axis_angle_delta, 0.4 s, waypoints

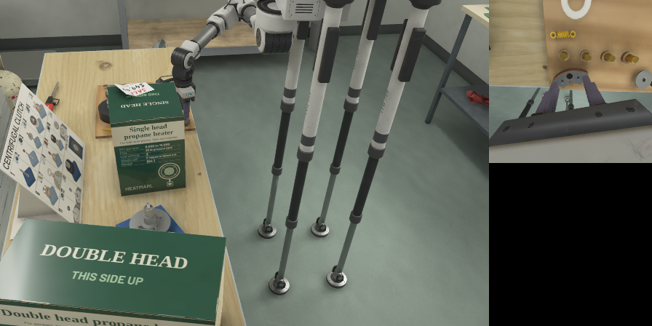R 542 -94 60, 0 -1 -100, 36 -93 1, 46. Base. Camera 556 1378 1035, -14 -76 -64, -99 13 6

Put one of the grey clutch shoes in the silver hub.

position: -0.1 0.0 -1.5
base: 0.0 0.0 0.0
